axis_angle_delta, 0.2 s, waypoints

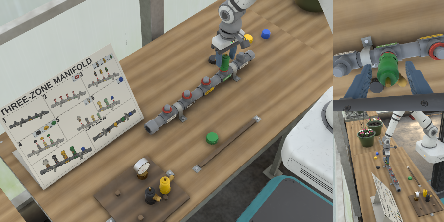R 529 -15 116, -1 0 -100, 21 98 0, 53. Base. Camera -48 947 1228, 41 -46 -79, -75 -67 0

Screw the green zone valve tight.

position: 0.0 0.0 0.0; gripper: 2.1
base: 0.0 0.0 0.0
